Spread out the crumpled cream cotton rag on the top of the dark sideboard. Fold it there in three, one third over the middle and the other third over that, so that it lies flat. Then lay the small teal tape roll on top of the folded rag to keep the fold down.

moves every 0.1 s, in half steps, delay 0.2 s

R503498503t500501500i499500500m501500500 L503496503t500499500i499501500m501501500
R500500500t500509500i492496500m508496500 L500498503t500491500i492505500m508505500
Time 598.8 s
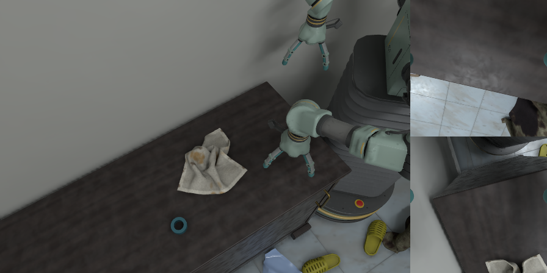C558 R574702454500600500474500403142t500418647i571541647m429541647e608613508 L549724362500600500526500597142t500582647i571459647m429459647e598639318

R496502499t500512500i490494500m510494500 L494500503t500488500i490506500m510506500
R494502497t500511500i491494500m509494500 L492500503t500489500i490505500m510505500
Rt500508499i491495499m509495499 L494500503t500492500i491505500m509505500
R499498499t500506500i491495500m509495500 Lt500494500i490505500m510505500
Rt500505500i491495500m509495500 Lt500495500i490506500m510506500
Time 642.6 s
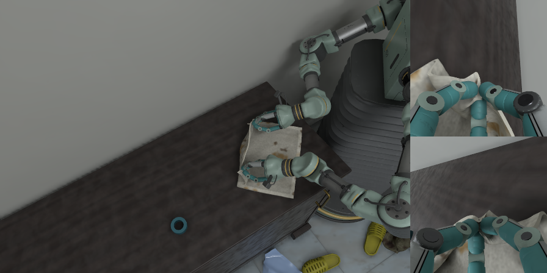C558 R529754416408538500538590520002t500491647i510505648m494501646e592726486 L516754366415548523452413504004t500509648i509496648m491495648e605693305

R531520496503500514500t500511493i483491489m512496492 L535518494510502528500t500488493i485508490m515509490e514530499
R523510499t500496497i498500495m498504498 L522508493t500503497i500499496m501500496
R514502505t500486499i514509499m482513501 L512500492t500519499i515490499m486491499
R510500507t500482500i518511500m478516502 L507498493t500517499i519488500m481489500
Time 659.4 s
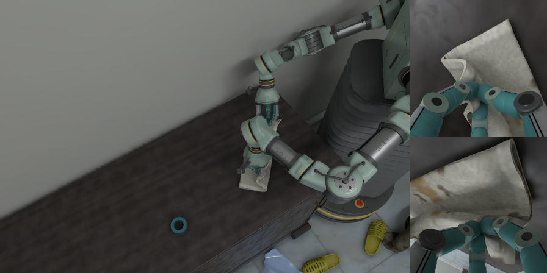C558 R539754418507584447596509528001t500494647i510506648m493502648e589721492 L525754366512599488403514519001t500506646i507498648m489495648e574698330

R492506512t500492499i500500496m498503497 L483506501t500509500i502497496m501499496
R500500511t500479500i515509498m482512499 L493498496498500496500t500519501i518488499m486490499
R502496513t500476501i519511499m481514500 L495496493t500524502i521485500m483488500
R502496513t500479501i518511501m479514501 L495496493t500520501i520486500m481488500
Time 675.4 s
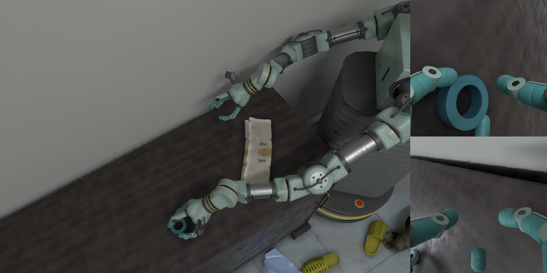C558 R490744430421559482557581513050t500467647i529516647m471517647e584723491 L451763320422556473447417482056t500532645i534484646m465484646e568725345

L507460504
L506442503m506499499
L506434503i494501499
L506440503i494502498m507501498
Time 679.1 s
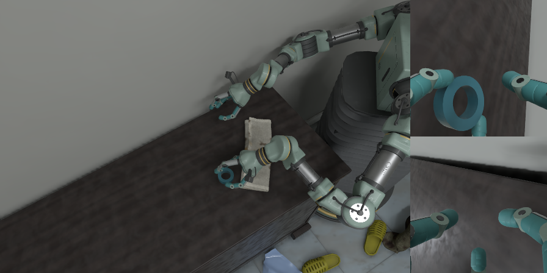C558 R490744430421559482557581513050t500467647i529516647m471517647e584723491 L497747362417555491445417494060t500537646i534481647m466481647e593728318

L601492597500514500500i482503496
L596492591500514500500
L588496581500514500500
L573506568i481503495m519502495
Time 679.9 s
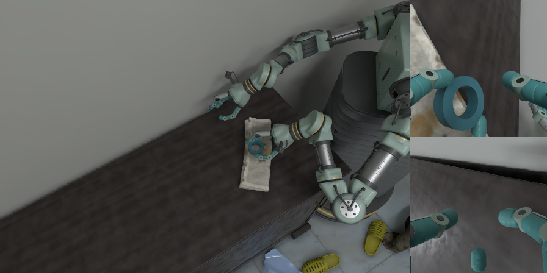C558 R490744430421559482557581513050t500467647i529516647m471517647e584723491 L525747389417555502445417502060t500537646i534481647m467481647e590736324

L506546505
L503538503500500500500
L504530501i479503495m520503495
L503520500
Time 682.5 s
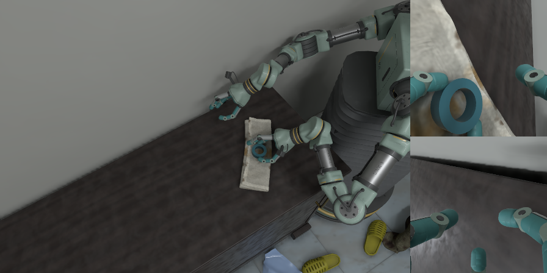C558 R490744430421559482557581513050t500467647i529516647m471517647e584723491 L528760392417556503444417502077t500552647i535474645m465473645e594741324

Li504496501m496497501
Li507500501m493501501
Li508501501m492502501
Li508502501m492502501
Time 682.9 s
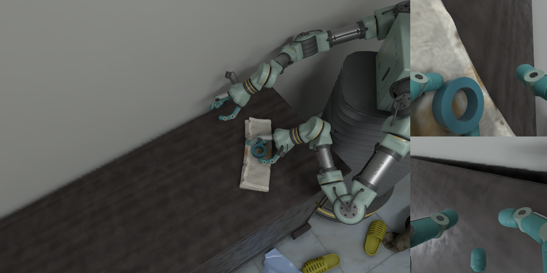C558 R490744430421559482557581513050t500467647i529516647m471517647e584723491 L528760392417556503444417503082t500552647i537470646m464470646e594741324

Li507502500m493502500
Lm494501500
Lm496501500
L501494501m499500500
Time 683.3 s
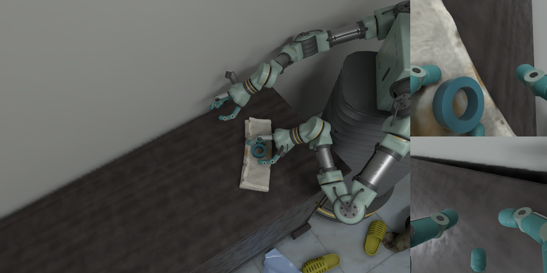C558 R490744430421559482557581513050t500467647i529516647m471517647e584723491 L528760392417556503444417503089t500552647i545473647m455473647e594741324

Li499500500m501500500
L501492501m502500500
L501492501i498500500
L500492503
L499492501
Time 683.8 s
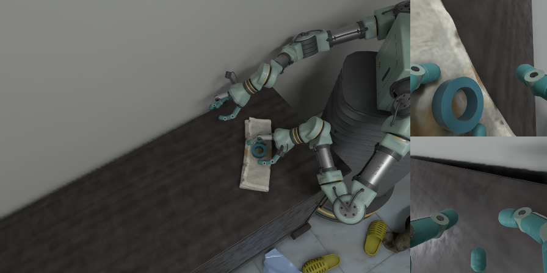C558 R490744430421559482557581513050t500467647i529516647m471517647e584723491 L528760392417556503444417503090t500552647i546474646m454474647e594741324

L499482501500500497500
L500464500500500492500
L499440499499500480500
L498422496499500472500
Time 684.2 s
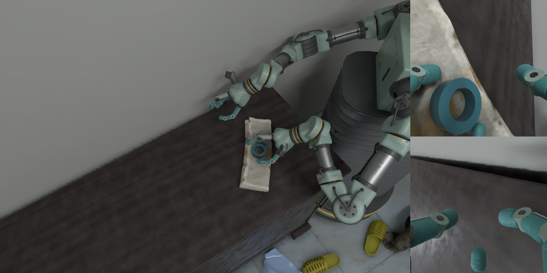C558 R490744430421559482557581513050t500467647i529516647m471517647e584723491 L527759392417556503444417503089t500552647i545474646m455474647e594741324

L495412490499500463500
L492412482498500460500
L491416478498500458500
L489420474498500455500
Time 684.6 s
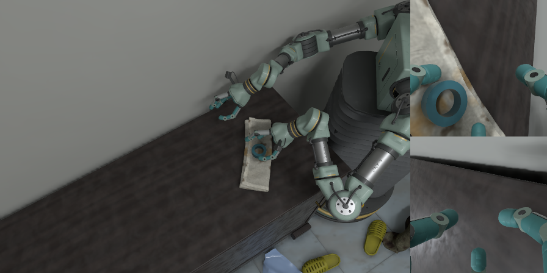C558 R490744430421559482557581513050t500467647i529516647m471517647e584723491 L526749391425566503434425503089t500552647i545474646m455474647e586733325

L489422474498500455500
L489422474500500456500
L492428476498500460500
L494438480500500467500
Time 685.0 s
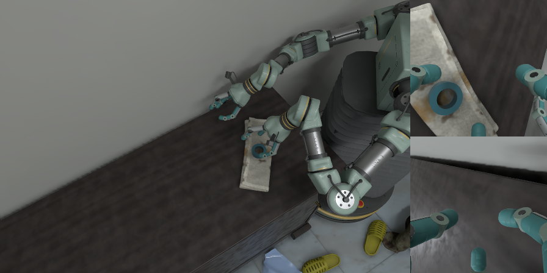C558 R490744430421559482557581513050t500467647i529516647m471517647e584723491 L525737387443582502418443503089t500552647i545474646m455474647e579718326

L498454487500502476500
hold
hold
L501494501499500499500
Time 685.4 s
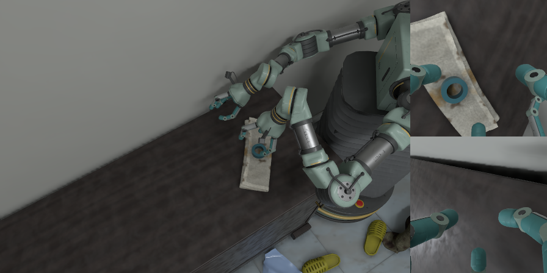C558 R490744430421559482557581513050t500467647i529516647m471517647e584723491 L523727383460592501408460504089t500552647i545474646m455474647e575706327

L501496501
hold
hold
hold
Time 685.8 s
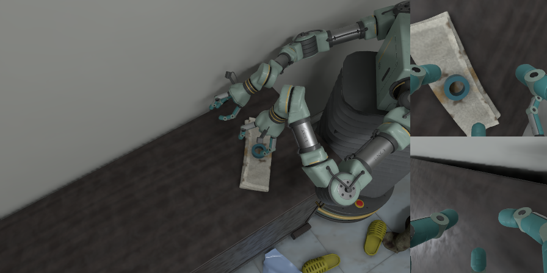C558 R490744430421559482557581513050t500467647i529516647m471517647e584723491 L523726383463593502407463504089t500552647i545474646m455474647e575704327

hold
hold
hold
hold
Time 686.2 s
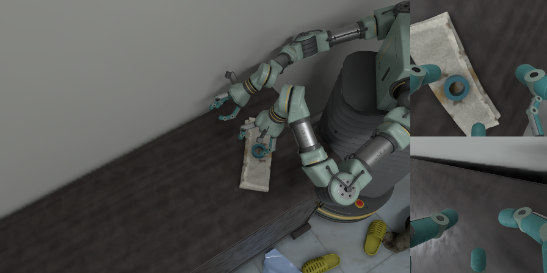C558 R490744430421559482557581513050t500467647i529516647m471517647e584723491 L523726383463593501407463504089t500552647i545474646m455474647e575704328

hold
hold
hold
hold
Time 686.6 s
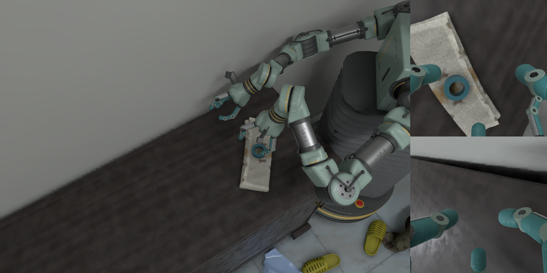C558 R490744430421559482557581513050t500467647i529516647m471517647e584723491 L523726383463593501407463504089t500552647i545474646m455474647e575704328

done
